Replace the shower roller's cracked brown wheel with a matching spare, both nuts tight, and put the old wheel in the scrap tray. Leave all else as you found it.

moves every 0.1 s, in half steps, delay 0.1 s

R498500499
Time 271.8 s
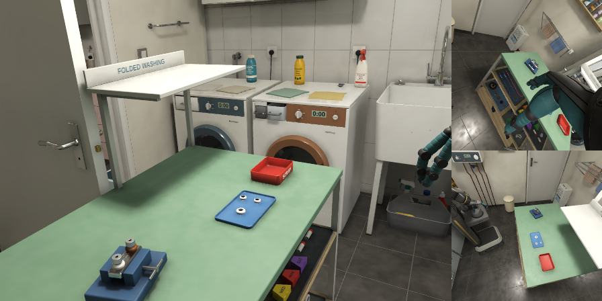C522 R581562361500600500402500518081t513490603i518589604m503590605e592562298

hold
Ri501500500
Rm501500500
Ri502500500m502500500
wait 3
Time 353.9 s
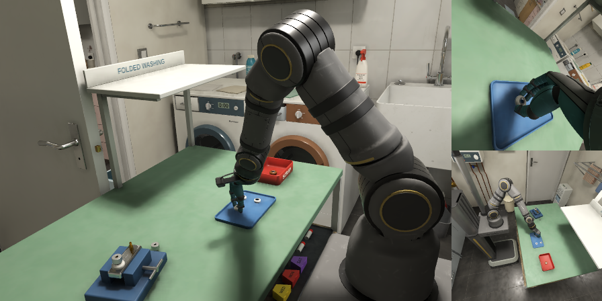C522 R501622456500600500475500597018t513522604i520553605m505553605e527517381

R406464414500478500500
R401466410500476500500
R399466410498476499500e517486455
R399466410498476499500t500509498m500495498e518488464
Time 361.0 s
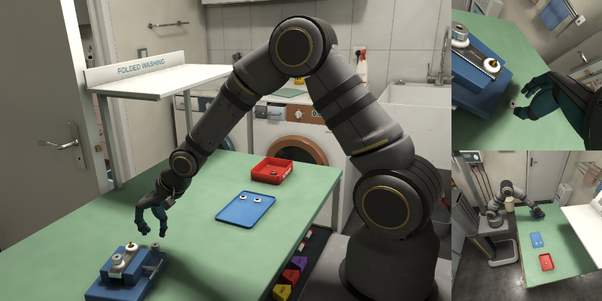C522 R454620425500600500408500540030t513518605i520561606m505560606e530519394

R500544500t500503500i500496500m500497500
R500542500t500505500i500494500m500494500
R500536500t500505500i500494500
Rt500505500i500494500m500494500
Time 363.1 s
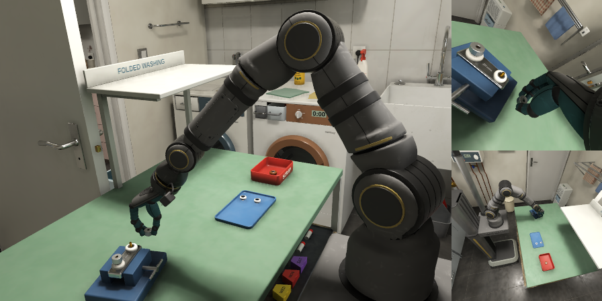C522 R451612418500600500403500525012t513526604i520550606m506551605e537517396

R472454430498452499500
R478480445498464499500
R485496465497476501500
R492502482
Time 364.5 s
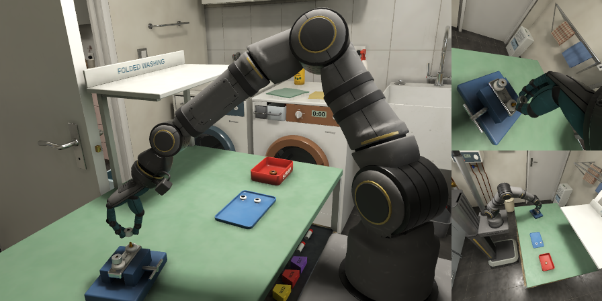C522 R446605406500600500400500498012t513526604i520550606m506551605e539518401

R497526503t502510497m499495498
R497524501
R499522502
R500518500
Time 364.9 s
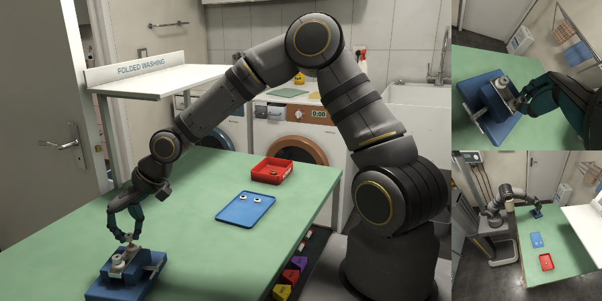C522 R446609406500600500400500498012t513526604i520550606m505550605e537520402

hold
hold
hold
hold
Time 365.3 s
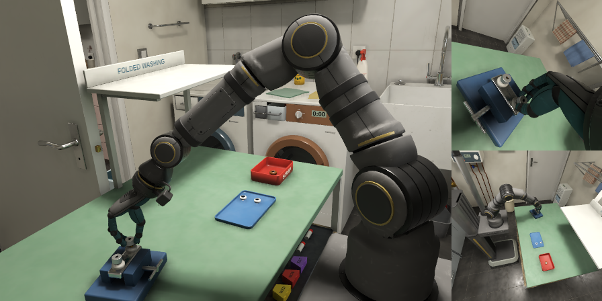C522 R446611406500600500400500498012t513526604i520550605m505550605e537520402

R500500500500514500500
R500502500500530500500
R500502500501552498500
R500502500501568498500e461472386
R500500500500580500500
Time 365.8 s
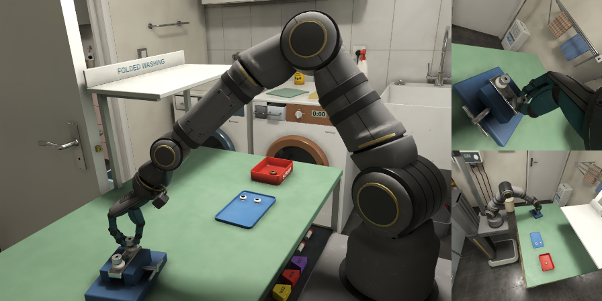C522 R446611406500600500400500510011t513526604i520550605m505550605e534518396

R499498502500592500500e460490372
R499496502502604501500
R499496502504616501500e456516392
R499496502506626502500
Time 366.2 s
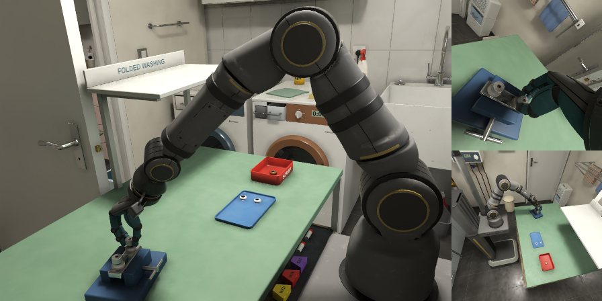C522 R446611406501600498415502552011t512526604i520550605m505551605e528515377

R499496504506634502500
R499496502504638501500
R499498502504640501500
R500498500503640499500
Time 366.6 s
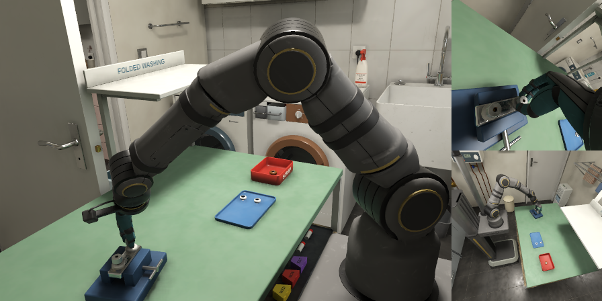C522 R446611406500600499476501597012t513525604i520549605m505550605e518523364

R500498500503636499500
R500498500501628498500
R501498498501604498500t502506499i499498499m500498499
R501500498498574499500t501500500i500499500m500499500
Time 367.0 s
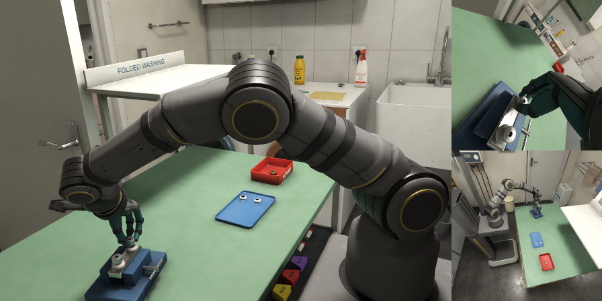C522 R446611406500600500546500589012t512525604i520549605m505551605e506537364

R501498498t500498500i500501500m500500499
R502496501498512499500t500498500i500501500m500501499
R502496501500478500500t500497500i500502500m500501499
R502496501500442500500t500497500i500502500m500502500
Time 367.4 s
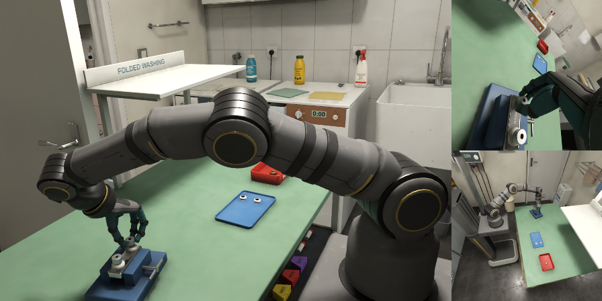C522 R446611406500600500565500576015t512524604i520551606m505553605e504541366

R502496501500408500500t501495500i500508499m500507500
R504498501500384500500t501497500i500507500
R504500501500368500500i500505500m500504500
R503500499500360500500
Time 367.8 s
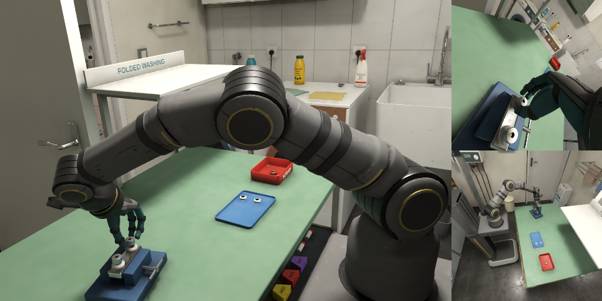C522 R446610406500600500523500597027t512520604i520558605m505559605e513528363

R503500499500358500500
R501500498500358500500
R503500499497364501500
R503500499497376501500
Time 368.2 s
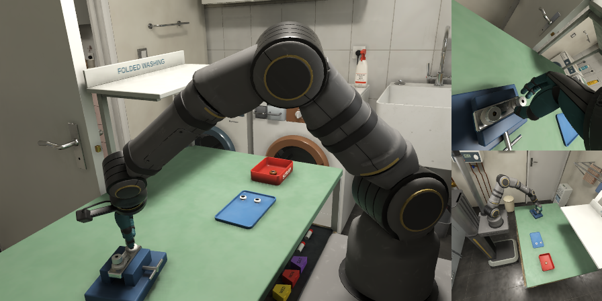C522 R446611406501600500450500586027t513519604i520559605m505559605e524518367

R502498501497388501500
R499498502499400502500
R499496504499406502500e545504627
R498496506499412504500
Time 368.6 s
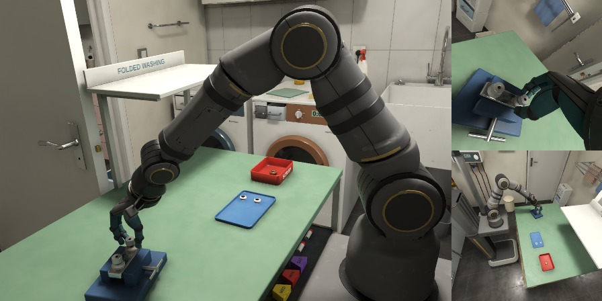C522 R447611405502600500409502542027t513519604i520559605m505559605e530515383

R497494503497406503500e550540653
R497492503497392503500
R494488504494376504500
R495486507494366504500
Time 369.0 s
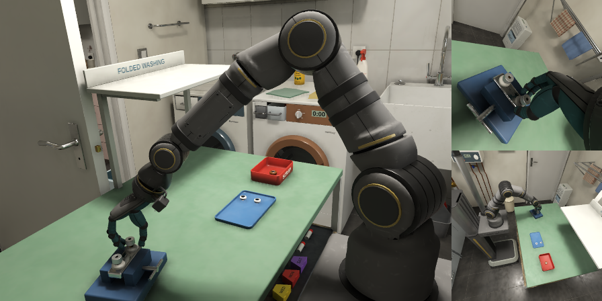C522 R447612405503600502401503490027t513519604i520559605m505559605e537523407

R496484511493360506500
R498488510494358504500
R501494509493358502500
R502498507496360500500
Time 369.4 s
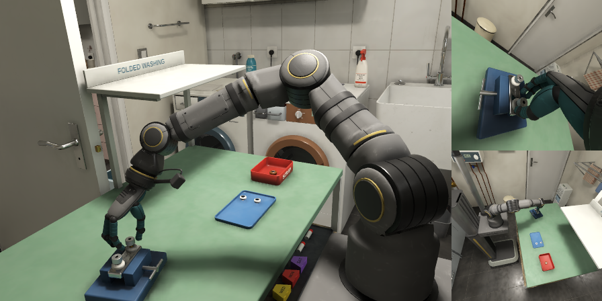C522 R446610405500600502427502432027t513519604i520559605m505559605e537539421

R502500505496372499500t500504500i500495500m500496500
R503502503496396499500t500505500m500495500
R504502501497428497500i500494500m500495500
R504500500497460497500t500504500i500494500m500495500
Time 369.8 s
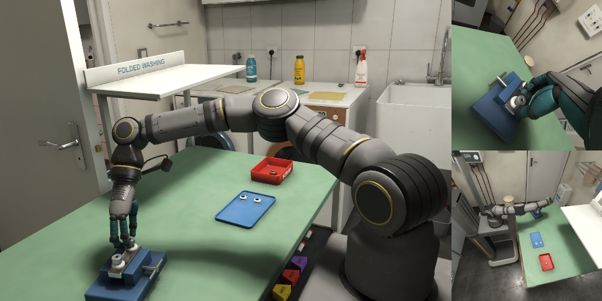C522 R445610406499600501488501401021t513522604i520556606m505557605e523554419

Rt500504500i500494500m500495500
Ri500494500m500495500
Rt500499500i499499500m500495500
Rt500502499i499497499m500499499
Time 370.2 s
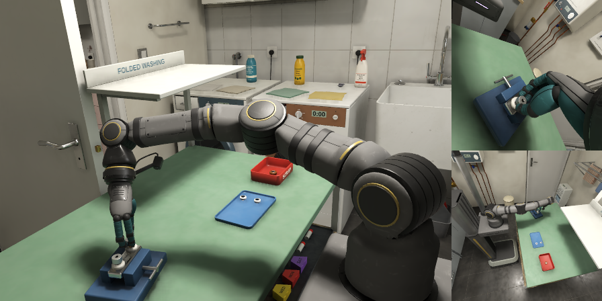C522 R446610406500600500506500400013t512524605i521550606m505551606e517557415

R501500503t501507498i499495498m500498498
Rt501510497i499494498m500498498
R501500503500504500500
R501500503500518500500t501509498m500497499
R501498503500542500500
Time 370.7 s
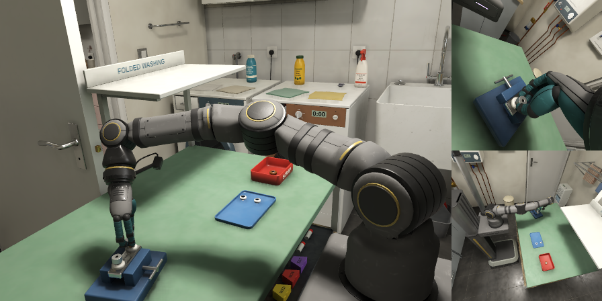C522 R446610406500600500504500400012t513526604i520550606m505550605e518557416

R499498502500576500500i499494498
R499498502502606501500t501509498m500496499e598438547
R502500501500628500500t501510497i499493498m500495498
R502500501500638500500t501511497
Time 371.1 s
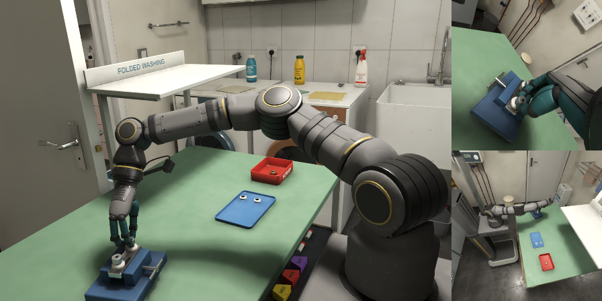C522 R446610406500600501458501409012t512526604i521550606m505550605e530549422

R502500501497644501500
R503502499499644502500t502511497
R503504499500644500500
R504502501500636500500
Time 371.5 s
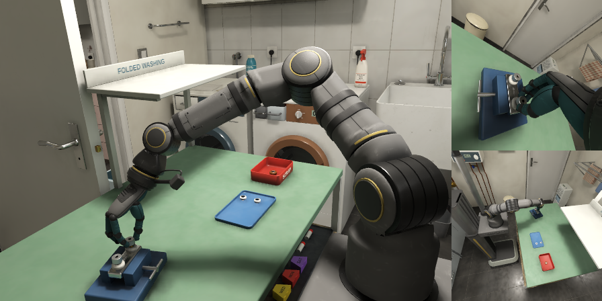C522 R446610406501600501411501455011t511526604i521549606m505550605e539535419

R503500503499622502500
R503496503500606504500e456430335
R501494503500596504500t505510497m500493498e457458346
R501494503501594503500e460478360
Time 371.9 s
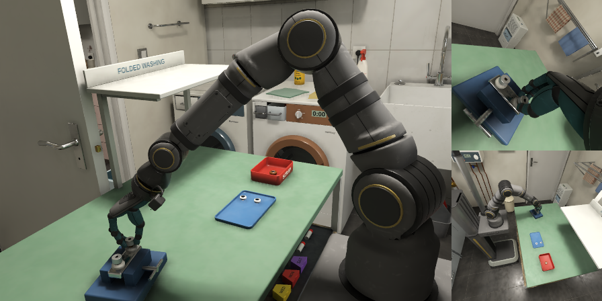C522 R446611406501600499403501524011t512527604i521549606m505552605e532516390

R499494502502596501500
R499492502504600501500e461506392
R499494502504614500500t502509498i497492497m499493497
R499494502506626500500
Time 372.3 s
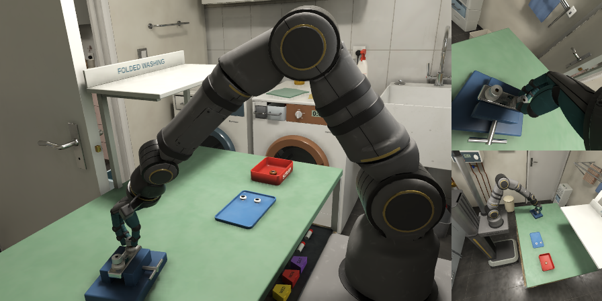C522 R446611406501600498423502564011t514527604i521550606m506551606e528515376

R499494502504638500500
R499494502505642498500
R500494500504644500500t501511496m500496498
R501496498503640499500
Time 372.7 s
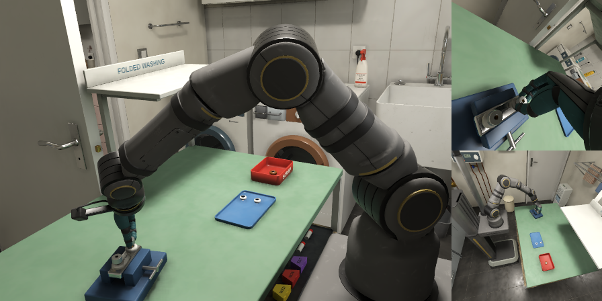C522 R446611406500600499485501599012t514525605i520549605m505549605e519521366

R501496498503632499500t501513496i500494498
R501496498501618498500t501509498i500496499m500498499
R501496498501588498500t501502500i500499500m500499500
R503498499499556497500t501499500i499501500m500499500
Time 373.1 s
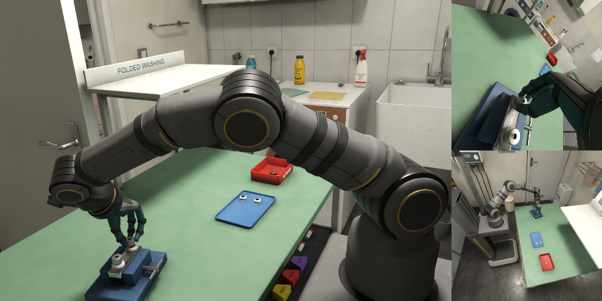C522 R446611406500600500557500582012t512525605i521549606m505551605e506538366

R503498499498522499500t501498500i499501499m500500499
R503500499498492499500t501497500i499502500m500501499
R502500501500456500500t501497500i499502500m500502499
R501498503500422500500t500494500i500508500m500507500
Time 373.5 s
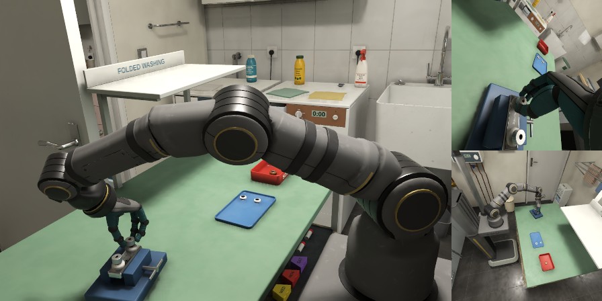C522 R446611406500600500560500580018t513522605i519552606m505552605e505539366

R501498503500392500500t500497500i500509499m500507500
R502498501500372500500i500506500
R503500499500362500500i500502500
R501500498500358500500
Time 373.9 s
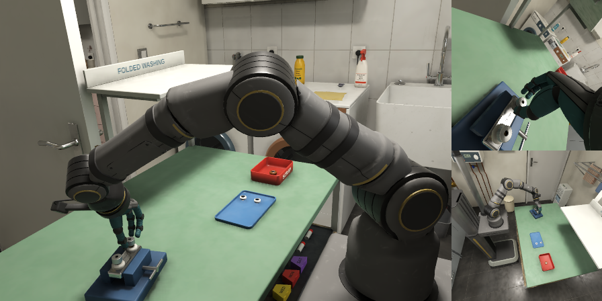C522 R446610406500600500503500600028t513519605i519560605m505559605e515526364

R501500498500356500500m501500500
R501500498498360499500t500501500
R503500497497370501500
R503500499497382501500
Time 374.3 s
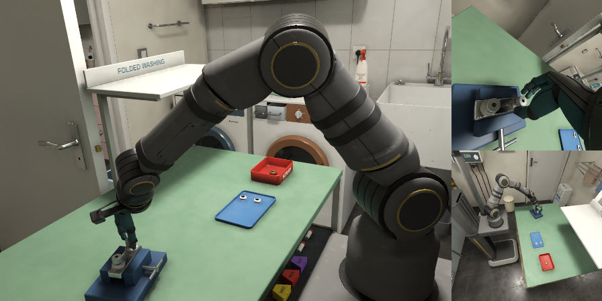C522 R446611406501600500440501580027t513519605i520559605m506559605e523518367

R502498501499392502500
R499498504499402502500
R498496506499406504500e548516641
R496494505497406503500
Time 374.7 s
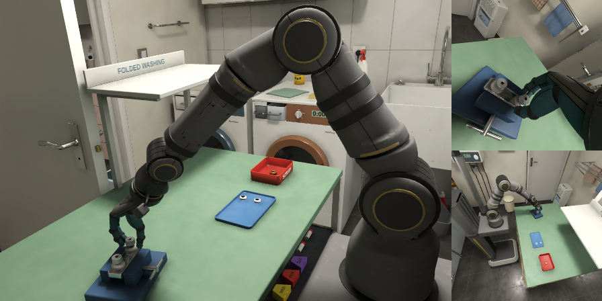C522 R447612405502600501404502528027t513520605i520559605m506559605e532516387

R497492503497392503500
R495488502495378502500
R495484507494366504500
R496482511493362506500
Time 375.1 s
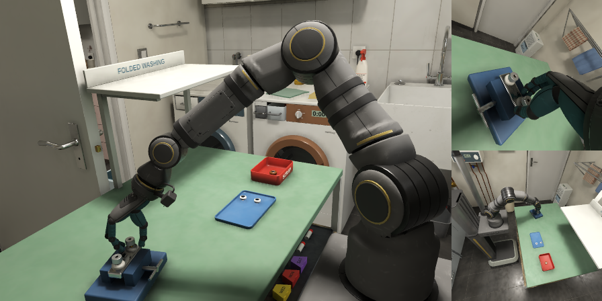C522 R447612404503600502403504476027t513520605i520559605m506559605e537523406

R498486512493358506500
R500492511493358502500
R502498507496358500500
R502502505496366499500t500504500i500497500m500497500
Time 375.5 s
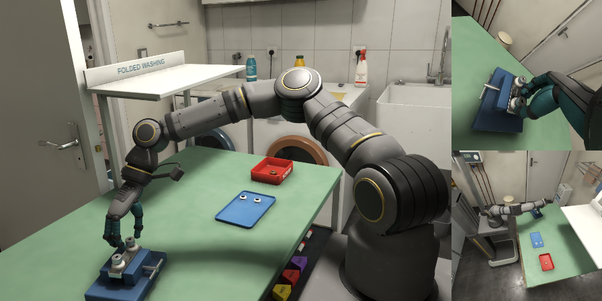C522 R446610406500600502454501411027t513520605i520559605m506559605e532549423

R504502501496392499500t500506500i500495500m500496500
R504500500497422497500i500495500m500496500
R504500500497454497500t500505500i500495500m500496500
Rt500505500i500495500m500496500
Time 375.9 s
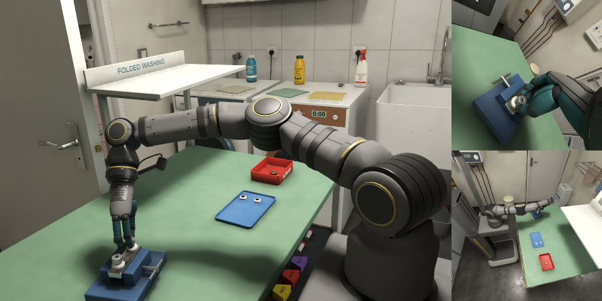C522 R446610406499600500502500400017t513525605i520554605m506555605e519557417

Rt500500499i500495500m500496500
Rt500500499m500495500
Rt500505499i500498499m500499500
Rt501511498i500497499m500499499
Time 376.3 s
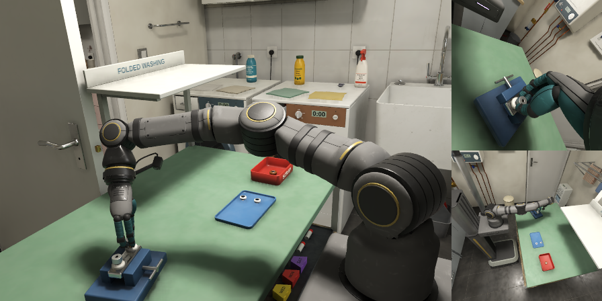C522 R446610406500600500506500400014t513524604i520551606m506551605e517558415

R501500503500504500500t501515496i499496498m499498498
R499500502500516500500i499495498m499496498
R500498500500536500500t501512496
R500498500500570500500t501511497i499494498
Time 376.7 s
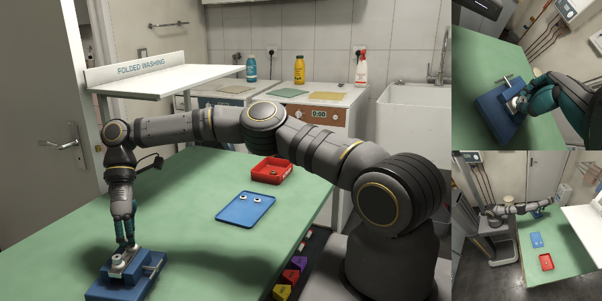C522 R446611406500600500500500400012t513527604i520552605m505552605e519557417

R500498500500602500500
R500498500500624500500
R500498500500636500500
R501500498499640502500
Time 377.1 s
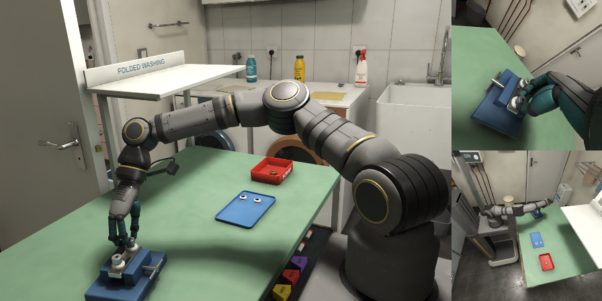C522 R446610406501600501444501417012t513527605i520551605m505551605e533546423

R501500498499642502500
R501504498499644502500
R502504501499640502500
R501500503501626503500e462392331
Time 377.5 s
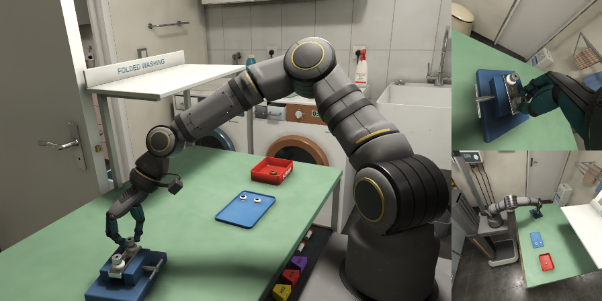C522 R446611406502600500405502469011t511527605i520550605m505551605e539531416

R500496504501612503500
R500494504500600504500e455454343
R499492504501596503500
R499492504501598503500e460492372
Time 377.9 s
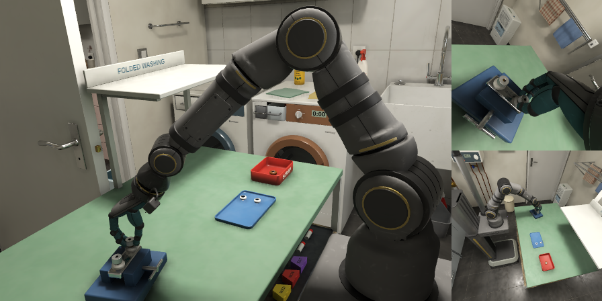C522 R446611406501600499406502535011t512528604i520552605m505553605e531515385

R499492504504604501500e459506387
R498492506506616502500
R498494506506628500500
R498494506506638500500
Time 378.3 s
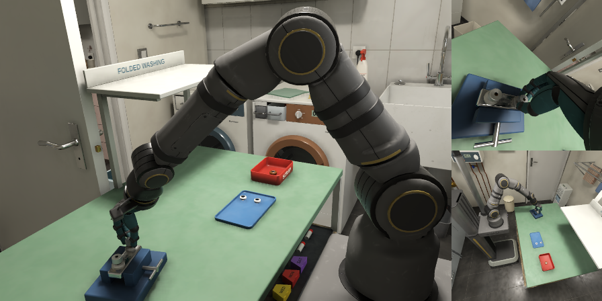C522 R446611406500600498442502581012t513528605i520552605m505552605e525517370

R499494504504642500500
R499496502503642499500
R499496502503640499500
R502496501501634498500
